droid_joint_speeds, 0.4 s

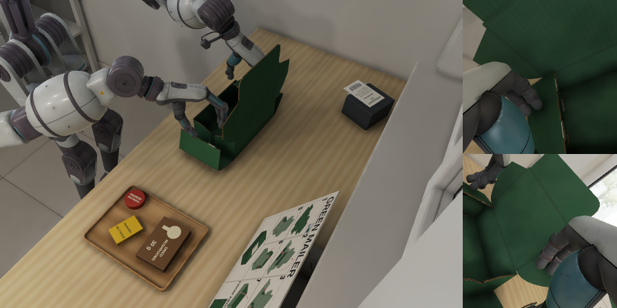R joints 15 25 -26 119 10 -54 -1, 616 -92 155, 45 -6 -89, 75 56 34, 61, tips 21 18 153, 30 98 154, 6 99 155. L joints 25 26 -29 108 7 -88 35, 624 194 105, -8 12 -99, -99 -11 7, 85, tips 21 -5 153, 30 -110 155, 6 -110 154. Torso joints 566. Base. Camera 945 -739 928, -23 59 -78, 92 39 2

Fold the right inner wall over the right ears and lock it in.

[-0.45, -0.49, 0.48, -0.08, -0.53, 0.26, 0.71, 0.48, 0.000, 0.000, 0.000, 0.000, 0.000, 0.000, 0.000, 0.000, 0.000, 0.00, 0.00, 0.00, 0.00, 0.00, 0.00, 0.00, 0.26, 0.000, 0.000, 0.000, 0.000, 0.000, 0.000, 0.000, 0.000, 0.000, 0.000, 0.000, 0.000, 0.000]
